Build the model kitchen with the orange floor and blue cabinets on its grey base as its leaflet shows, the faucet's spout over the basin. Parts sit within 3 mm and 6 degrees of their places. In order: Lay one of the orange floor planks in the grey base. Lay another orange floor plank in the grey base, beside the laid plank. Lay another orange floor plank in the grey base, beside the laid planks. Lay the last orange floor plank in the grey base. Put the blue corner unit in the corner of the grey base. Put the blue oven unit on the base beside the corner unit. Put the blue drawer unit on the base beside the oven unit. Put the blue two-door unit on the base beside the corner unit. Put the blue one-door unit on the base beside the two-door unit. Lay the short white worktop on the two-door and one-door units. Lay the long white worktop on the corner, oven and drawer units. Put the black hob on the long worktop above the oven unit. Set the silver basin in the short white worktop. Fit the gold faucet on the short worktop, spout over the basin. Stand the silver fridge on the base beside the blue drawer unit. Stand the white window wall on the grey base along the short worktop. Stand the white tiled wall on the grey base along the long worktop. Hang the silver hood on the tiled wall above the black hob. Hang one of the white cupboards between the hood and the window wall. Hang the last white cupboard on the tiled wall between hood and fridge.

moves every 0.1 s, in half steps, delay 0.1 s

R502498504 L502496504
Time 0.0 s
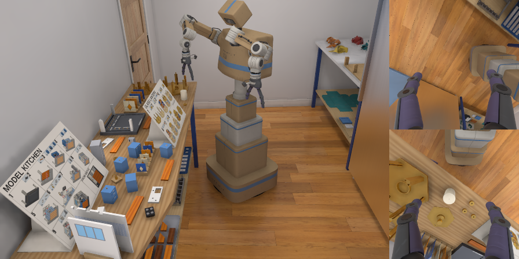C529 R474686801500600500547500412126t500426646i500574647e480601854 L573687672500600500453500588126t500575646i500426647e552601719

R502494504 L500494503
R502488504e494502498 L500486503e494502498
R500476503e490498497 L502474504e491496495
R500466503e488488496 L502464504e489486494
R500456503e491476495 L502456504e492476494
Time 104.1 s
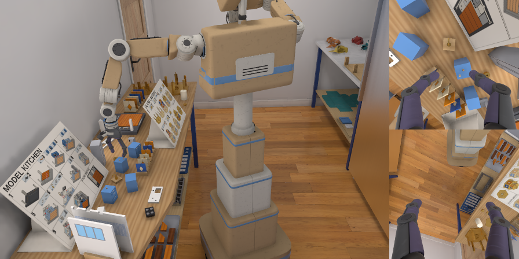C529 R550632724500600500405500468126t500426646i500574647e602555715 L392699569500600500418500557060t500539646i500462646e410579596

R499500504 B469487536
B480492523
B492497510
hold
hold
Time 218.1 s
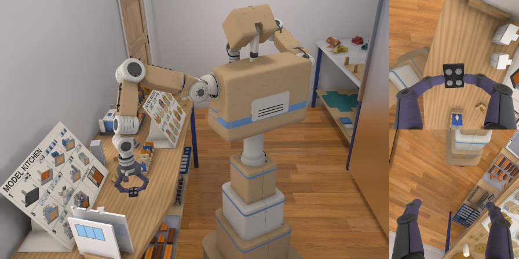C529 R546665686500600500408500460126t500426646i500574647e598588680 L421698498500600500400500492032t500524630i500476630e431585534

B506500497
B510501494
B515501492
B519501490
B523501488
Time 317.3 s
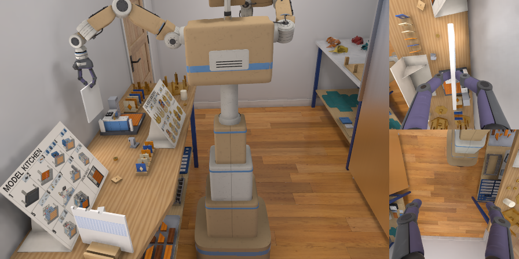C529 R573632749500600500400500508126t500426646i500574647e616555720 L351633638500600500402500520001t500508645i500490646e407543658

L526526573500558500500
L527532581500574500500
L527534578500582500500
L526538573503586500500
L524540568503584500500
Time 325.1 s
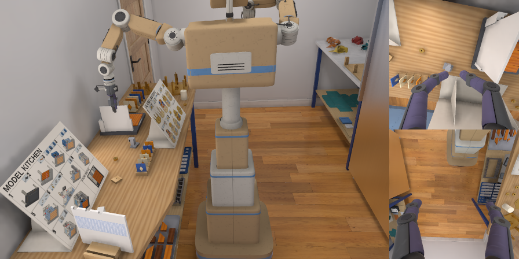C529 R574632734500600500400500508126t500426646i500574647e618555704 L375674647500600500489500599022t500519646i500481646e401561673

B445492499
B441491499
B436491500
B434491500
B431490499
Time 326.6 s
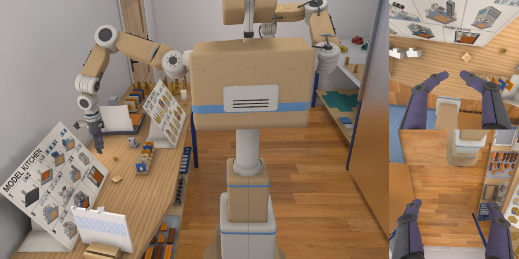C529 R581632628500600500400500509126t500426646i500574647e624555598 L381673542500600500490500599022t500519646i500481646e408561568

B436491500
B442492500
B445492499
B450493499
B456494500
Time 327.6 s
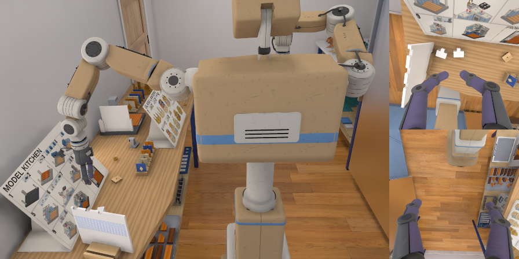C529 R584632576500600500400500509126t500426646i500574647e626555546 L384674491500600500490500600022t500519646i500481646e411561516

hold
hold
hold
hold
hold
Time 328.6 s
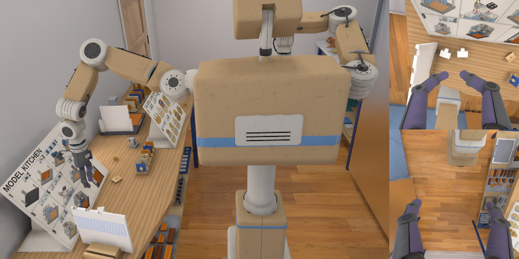C529 R584632573500600500400500509126t500426646i500574647e627555543 L384674487500600500490500600022t500519646i500481646e411561513

L522500451500514500500
L534502422500528500500
L542504406502538501500
L545506400502542501500
L543506409500538500500
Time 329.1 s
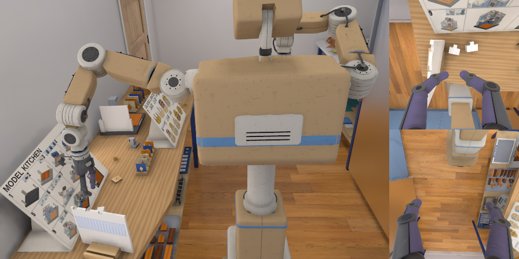C529 R584632573500600500400500509126t500426646i500574647e627555543 L390674474500600500508500600022t500519646i500481646e408566508

L535508428500528500500
L523508452500516500500
L513506474
L506500489500502500500
hold
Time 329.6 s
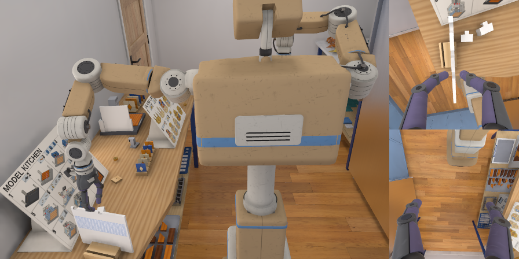C529 R584632573500600500400500509126t500426646i500574647e627555543 L397677458500600500529500596022t500519646i500481646e404575501

hold
hold
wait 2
L503524497
L504548495
L502550494
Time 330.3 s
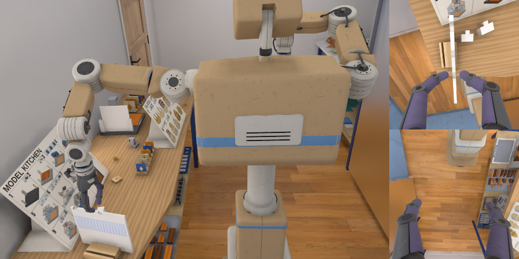C529 R584632573500600500400500509126t500426646i500574647e627555543 L397679458500600500529500596022t500519646i500481646e404576500

L501534496
L501516498
hold
hold
Lt500496500i500504500
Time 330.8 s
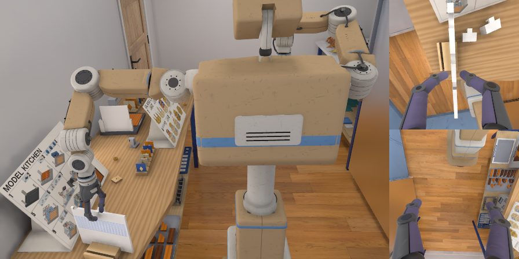C529 R584632573500600500400500509126t500426646i500574647e627555543 L397687458500600500529500596022t500519646i500481646e403580497

L503498497
Lt500496500i500504500
Lt500496500i500504500
Lt500496500i500504500
Lt500496500i500504500
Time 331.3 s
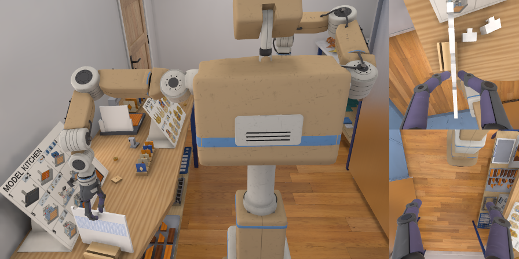C529 R584632573500600500400500509126t500426646i500574647e627555543 L397687458500600500529500596014t500515646i500485646e403580497

Lt500496500i500504500
Lt500496500i500504500
Lt500496498i500506497
Lt500487493i500521489
Lt500478487i500533479
Lt500475485i500536476
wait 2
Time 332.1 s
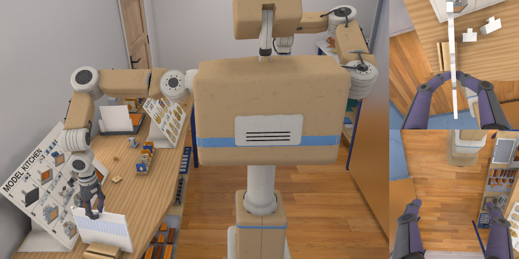C529 R584632573500600500400500509126t500426646i500574647e627555543 L397687458500600500529500596001t500509645i500491645e403580497

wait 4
L503482497
L503466497
L503460497
L501458498501498498500
L499448502501488498500
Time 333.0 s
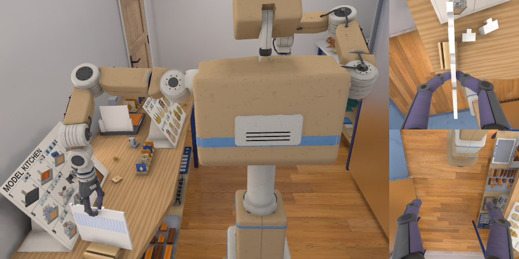C529 R584632573500600500400500509126t500426646i500574647e627555543 L397682458500600500529500596001t500509645i500491645e404578499

L492436504500476500500
L475422516500460500500
L458414530502442501500
L446420541502432501500
L441430548501428498500
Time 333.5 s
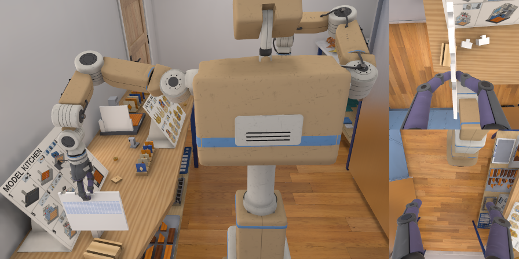C529 R584632573500600500400500509126t500426646i500574647e627555543 L392665462500600500501500600001t500509645i500491645e407568505

L440436549501426498500
L441436550500424500500
L449432551502426501500
L456424555502426501500e525454507
L463414552500432500500
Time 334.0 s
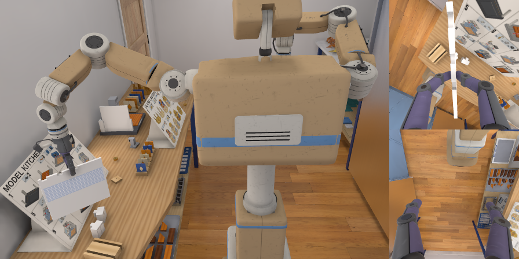C529 R584632573500600500400500509126t500426646i500574647e627555543 L378651474500600500446500584001t500509645i500491645e412555510

L472414547500442500500
L482426535502458501500
L492450519502476501500
L498472509500488500500
hold
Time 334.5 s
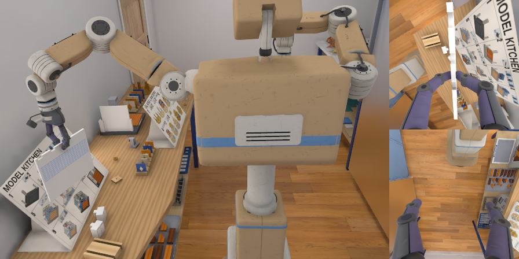C529 R584632573500600500400500509126t500426646i500574647e627555543 L370630486499600500412499547001t500509645i500491645e419544509

hold
hold
hold
hold
L504496495
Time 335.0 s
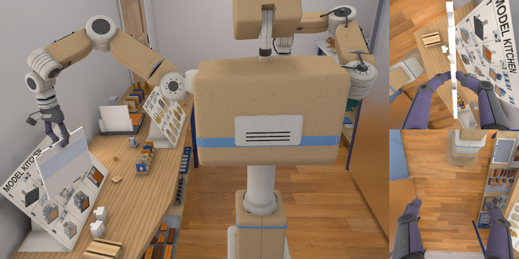C529 R584632573500600500400500509126t500426646i500574647e627555543 L369630487500600500411500545001t500509645i500491645e419543509

hold
hold
hold
hold
B502500500
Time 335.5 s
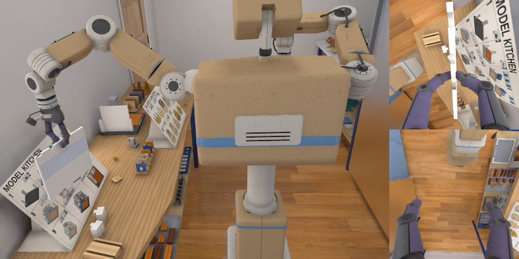C529 R584632573500600500400500509126t500426646i500574647e627555543 L369630487500600500411500545001t500509645i500491645e419543509

B504501500
B507501500
B509501500
B512502500
B514503500
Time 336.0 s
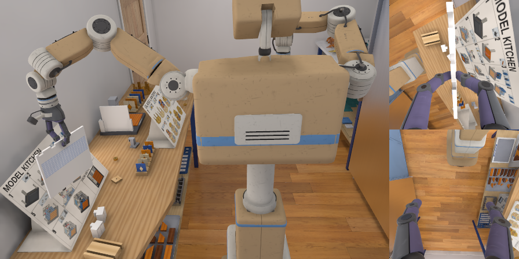C529 R584632576500600500400500509126t500426646i500574647e627555545 L369630489500600500411500545001t500509645i500491645e419543512

B517503500
B519502500
L504496495 B521503500
B523504500
B526504500
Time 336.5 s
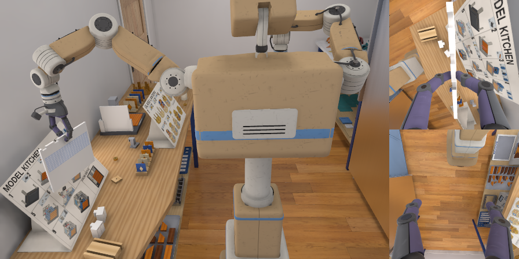C529 R583632584500600500400500509126t500426646i500574647e626555554 L369630497500600500411500545001t500509645i500491645e419543521

B528504500
B530505500
B531505499
B533505499
B536505500
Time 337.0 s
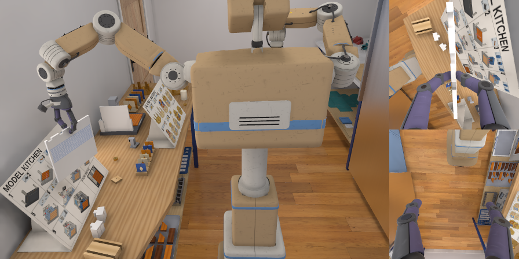C529 R582632600500600500400500509126t500426646i500574647e625555569 L368630513500600500411500545001t500509645i500491645e418543536

B537506500
B539506500
B540506500
B542506500
B544507500
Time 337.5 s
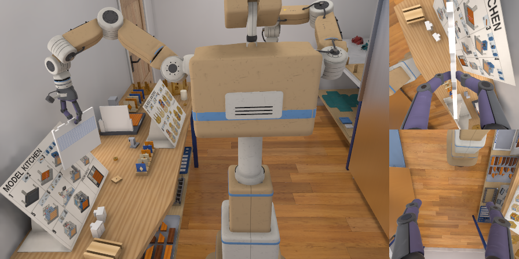C529 R581632619500600500400500509126t500426646i500574647e624555589 L367630533500600500411500545001t500509645i500491645e416543555

B544507500
B546507499
B546507499
B548508500
B549508500
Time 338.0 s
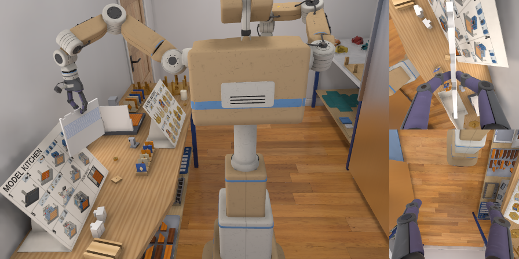C529 R580632643500600500400500509126t500426646i500574647e623555612 L365630557500600500411500545001t500509645i500491645e415543580

B550508500
B551508500
B551508500
B552508499
B552508499
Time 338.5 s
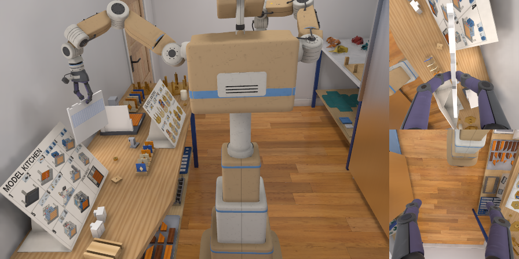C529 R578632669500600500400500509126t500426646i500574647e621555638 L364630583500600500411500545001t500509645i500491645e413543606

B552508500
B552508500
B552508500
B551508500
B552508500
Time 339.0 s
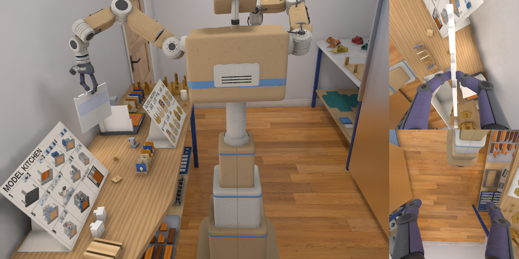C529 R577632697500600500400500510126t500426646i500574647e620555666 L362630611500600500411500545001t500509645i500491645e412543633

B552508499
B551508499
B550508500
B550507500
B550507500
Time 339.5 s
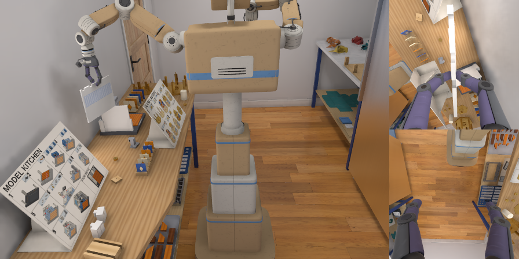C529 R575632723500600500400500510126t500426646i500574647e618555692 L360630638500600500411500546001t500509645i500491645e410543660

B548507500
B548508500
B546507500
B545507499
B544507499
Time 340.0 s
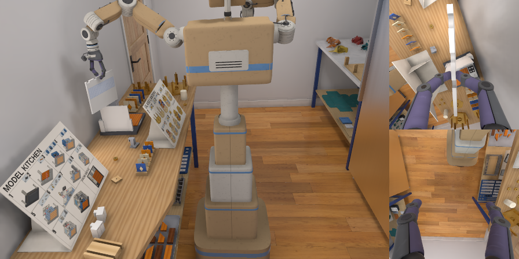C529 R574632749500600500400500510126t500426646i500574647e617555718 L359630663500600500411500546001t500509645i500491645e409543685

B542507500
B540506500
B540506500
B538506500
B536506500
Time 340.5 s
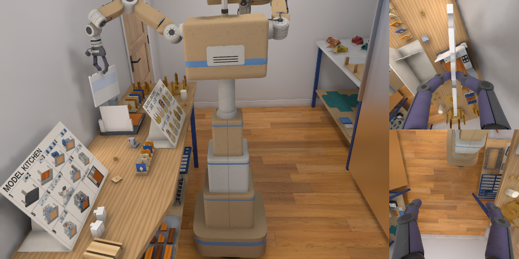C529 R573632768500600500400500510126t500426646i500574647e616555740 L358630683500600500411500546001t500509645i500491645e408543708

B533505500
B532505500
B531505500
B528504500
B526504500
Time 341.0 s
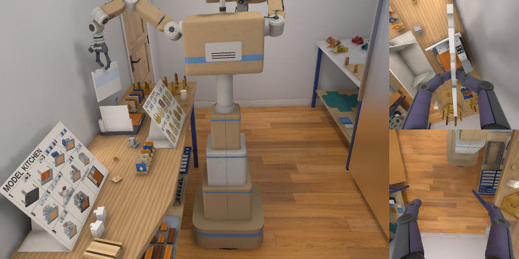C529 R572632788500600500400500510126t500426646i500574647e615555757 L357630703500600500411500546001t500509645i500491645e407543725

B523504499
B522503499
B519503500
B517503500
B515502500
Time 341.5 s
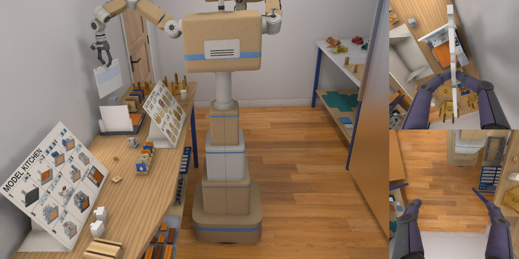C529 R571632800500600500400500510126t500426646i500574647e614555769 L356630715500600500411500546001t500509645i500491645e406543738

B512502500
B510502500
B507501500
B505500500
hold
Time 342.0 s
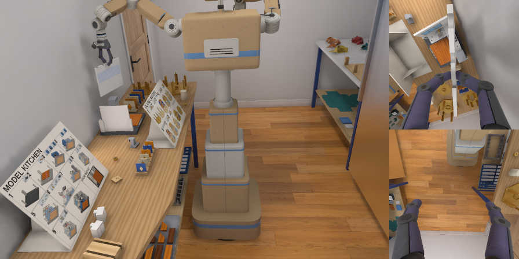C529 R571632806500600500401500510126t500426646i500574647e614555776 L356630722500600500411500546001t500509645i500491645e406543744

hold
hold
hold
hold
L478508490500488500500
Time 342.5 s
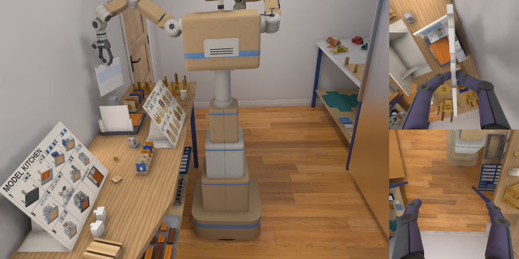C529 R571632807500600500401500510126t500426646i500574647e614555776 L356630722500600500411500546001t500509645i500491645e406543744

L454524478500472500500
L432552466500452500500
L426578461500440500500
L448600466502454501500
L476608476500478503500
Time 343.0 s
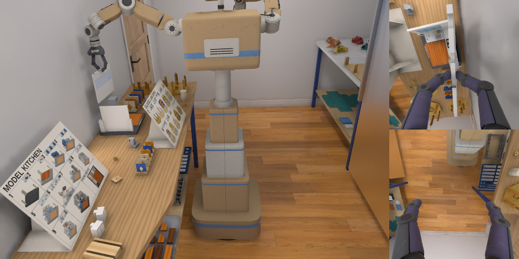C529 R571632807500600500400500510126t500426646i500574647e614555776 L344640717501600500402501518001t500509645i500491645e397552731

L501588486
L512556492
L512526494500498503500
hold
hold
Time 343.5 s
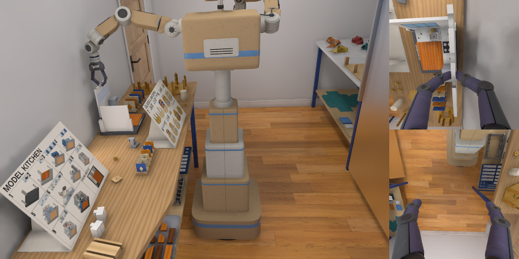C529 R571632807500600500401500510126t500426646i500574647e614555776 L341660714500600500400501508001t500509645i500491645e392564728

hold
hold
hold
hold
hold
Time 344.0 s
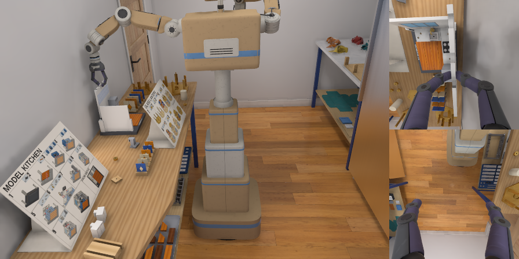C529 R571632807500600500401500510126t500426646i500574647e614555776 L341660714500600500400500507001t500509645i500491645e392564728

Lt500477487i500536476
L503496500
hold
hold
hold
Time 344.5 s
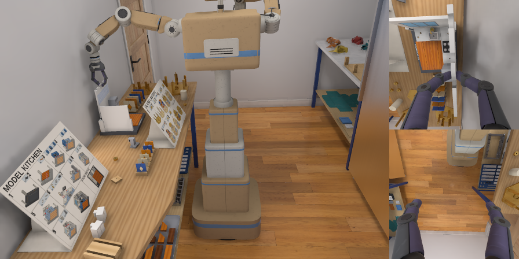C529 R571632807500600500401500510126t500426646i500574647e614555776 L341660714500600500400500507001t500509645i500491645e392564729

hold
hold
hold
L498500496500502497500
L497506495498502493500
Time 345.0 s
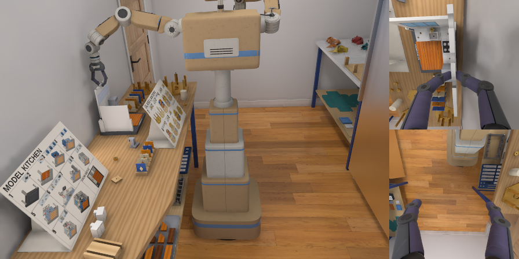C529 R571632807500600500401500510126t500426646i500574647e614555776 L341660714500600500400500508001t500509645i500491645e392564729

L498510496
L501512498
L501510498
L504510498
hold
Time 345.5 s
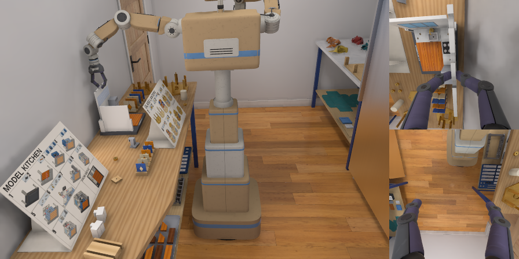C529 R571632807500600500401500510126t500426646i500574647e614555776 L340664714503600499400503508001t500509645i500491645e391569726

hold
L503496497
hold
hold
L504496498
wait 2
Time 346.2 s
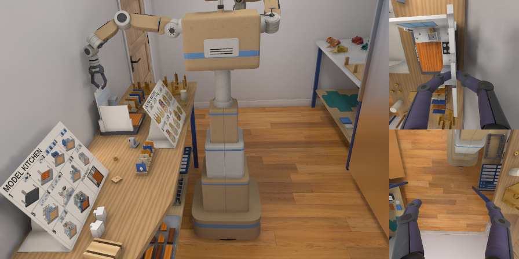C529 R571632807500600500401500510126t500426646i500574647e614555776 L340665713503600499400503508001t500509645i500491645e391569726

L504516498
L504538498
L504552498502498501500
L501552498
L503550497
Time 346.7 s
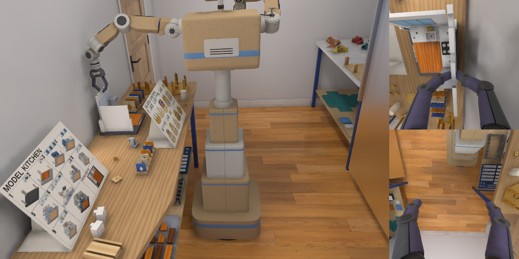C529 R571632807500600500400500510126t500426646i500574647e614555776 L341672714503600499400503508001t500509645i500491645e390574726

L503546497
L504534498e499526492
L503522500e499514492
L500514497e498506486
L503514497e500502487
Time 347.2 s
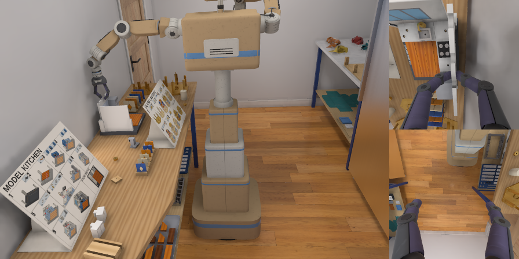C529 R571632807500600500401500510126t500426646i500574647e614555776 L341682714503600500400503508001t500509645i500491645e389582723

L505506497e501500493
Le500502500
hold
hold
hold
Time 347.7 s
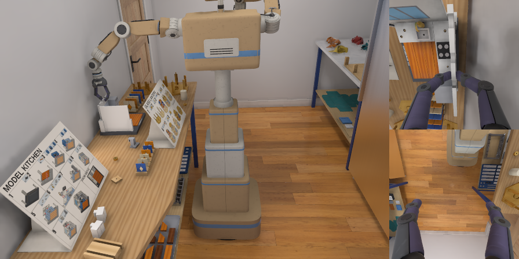C529 R571632807500600500401500510126t500426646i500574647e614555776 L341685714503600500400503508001t500509645i500491645e389582722

hold
L504498498t500488494i500520490
Lt500499500i500501500
Lt500502500i500498500
Lt500502500i500498500
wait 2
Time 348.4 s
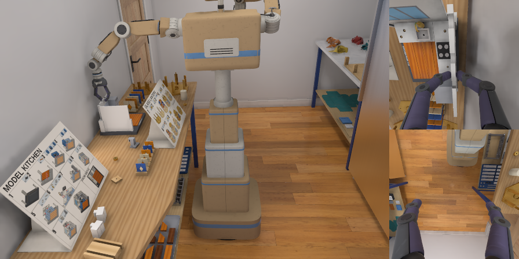C529 R571632807500600500401500510126t500426646i500574647e614555776 L341685713503600500400503507007t500511645i500488646e389582722

L504482498
L504458498e502464494
L509446489
L522452476
L535466456502498501500t500512500i500488500
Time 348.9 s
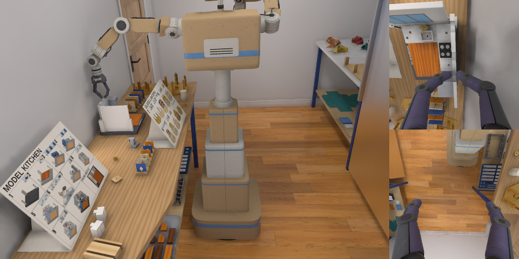C529 R571632807500600500400500510126t500426646i500574647e614555776 L341678712502600500400502508007t500512645i500488646e390575721

L545472441502496501500t500519501i500481501
L545478441500496503500t500517501
L536484455
L523490472t500504500
Li500498500
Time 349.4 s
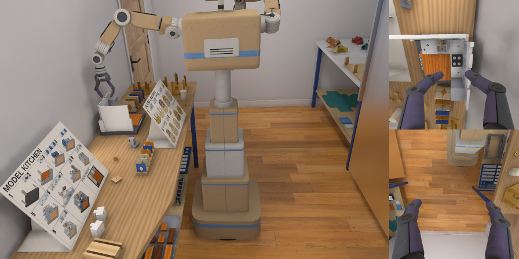C529 R571632807500600500401500510126t500426646i500574647e614555776 L351673700500600500400500505044t500531646i500470647e393564717

hold
hold
L504496498
hold
hold
